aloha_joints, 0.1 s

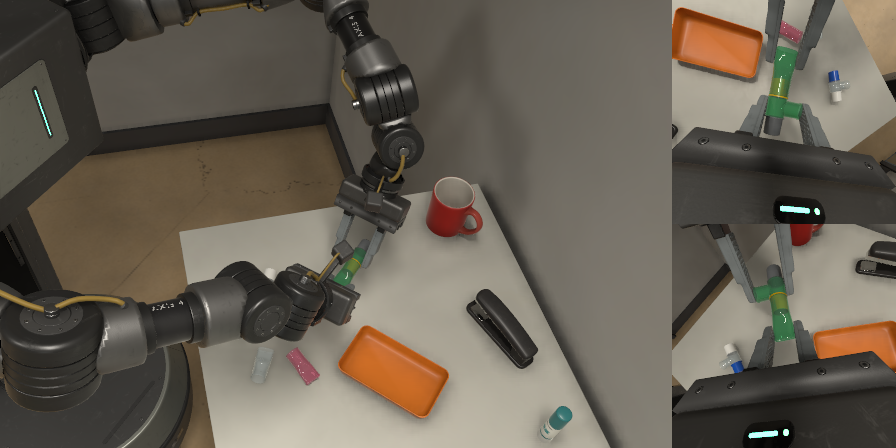R joints 95 -3 -111 65 -25 23 -97, 603 174 124, 2 71 -70, 100 1 4, 27. L joints 108 39 -124 87 -43 34 -122, 592 244 125, 0 -50 -87, -100 0 0, 44. Torso joints 729. Camera 825 -382 1077, -24 55 -80, 86 50 8
[1.892, 0.689, -2.157, 1.521, -0.753, 0.593, -2.136, 0.40, 1.656, -0.049, -1.945, 1.143, -0.442, 0.397, -1.691, 0.25, 0.729]

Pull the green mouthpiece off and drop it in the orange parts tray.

[1.892, 0.688, -2.157, 1.522, -0.753, 0.592, -2.135, 0.31, 1.658, -0.040, -1.944, 1.153, -0.442, 0.396, -1.691, 0.00, 0.729]
